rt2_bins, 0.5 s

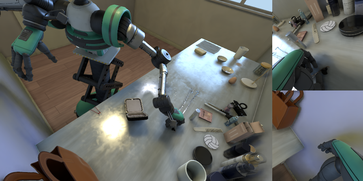R 424 75 290, 0 0 -100, 100 0 0, 96, tips 15 -12 123, 21 106 124, 4 106 125, -13 107 122, -28 104 102. L 272 652 -2, 11 8 -99, 53 -85 -1, 10, tips 18 -29 106, 18 -64 107, 6 -44 74, -10 -40 66, -22 -39 59. Camera 656 506 621, -65 -16 -75, -36 93 11

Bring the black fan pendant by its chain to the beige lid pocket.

0 128 128 128 128 128 128 0 128 128 128 128 128 128 128 128 128 128 128 128 128 128 128 128 128 126 128 128 128 228 128 128 128 128 128 128 128 128 128 128 128 128 128 128 128
